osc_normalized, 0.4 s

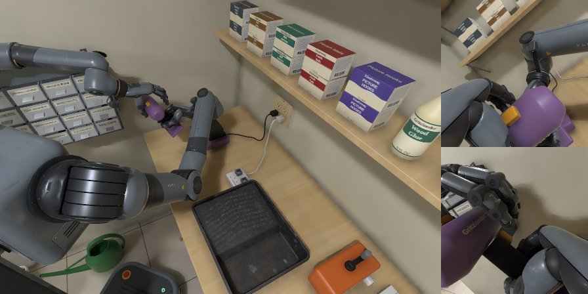R 552 -54 1101, -70 56 -45, 63 78 -1, 10, tips 17 33 121, 25 61 124, 6 58 123, -14 61 119. L 553 -36 1177, 27 -21 -94, -74 58 -34, 76, tips 17 1 123, 28 -91 125, 6 -91 125, -17 -91 121. Camera -74 -513 1712, 67 22 -71, 32 -95 1

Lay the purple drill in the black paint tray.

[-0.058, -0.187, -0.071, 0.000, 0.000, 0.000, 1.00, 0.000, 0.000, 0.000, 0.000, 0.000, 0.000, 0.000, 0.000, 0.000, 0.000, 0.000, 0.000, -0.059, 0.042, 0.202, 0.000, 0.000, 0.000, -0.81, 0.001, 0.048, -0.006, -0.001, -0.031, 0.000, 0.000, -0.037, 0.000, -0.002, -0.033, 0.000]
